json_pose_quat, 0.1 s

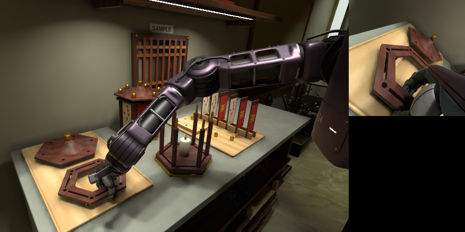R 579 12 30, 0 0 -100, 87 -50 0, 30, tips 13 18 104, 20 60 105, 6 60 105, -9 34 52, -18 34 46. Base. Camera 293 394 446, 25 -89 -37, -96 -29 6
{"arm": {"position": [0.579, 0.012, 0.030], "rotation": [0.000, -0.865, -0.501, 0.000], "gripper": 0.030, "thumb": [0.013, 0.018, 0.104], "index": [0.020, 0.060, 0.105], "middle": [0.006, 0.060, 0.105], "ring": [-0.009, 0.034, 0.052], "little": [-0.018, 0.034, 0.046]}, "base": [0.000, 0.000, 0.000]}

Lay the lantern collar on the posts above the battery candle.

{"arm": {"position": [0.577, 0.011, 0.046], "rotation": [0.001, -0.863, -0.505, 0.000], "gripper": 0.015, "thumb": [0.014, 0.034, 0.101], "index": [0.019, 0.052, 0.103], "middle": [0.005, 0.052, 0.102], "ring": [-0.009, 0.034, 0.051], "little": [-0.018, 0.033, 0.045]}}
